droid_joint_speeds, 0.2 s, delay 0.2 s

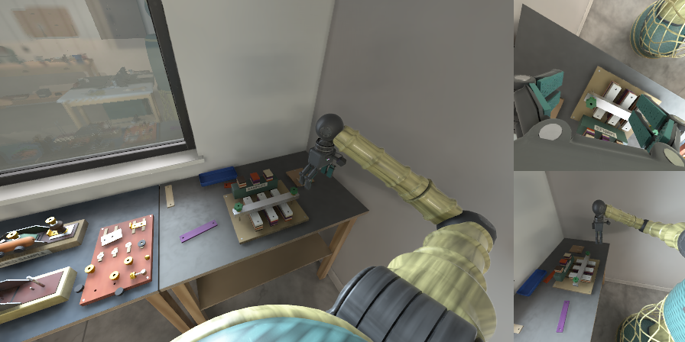R joints 165 110 32 125 -97 -115 26, 469 -559 242, -1 1 -100, 0 100 1, 112. Torso joints 776. Base. Camera 121 -46 758, 65 -43 -63, -55 -83 0

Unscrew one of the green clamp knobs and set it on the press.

[-0.03, -0.14, -0.05, -0.01, 0.16, 0.10, 0.14, 0.00, 0.000, 0.000, 0.000, 0.00]
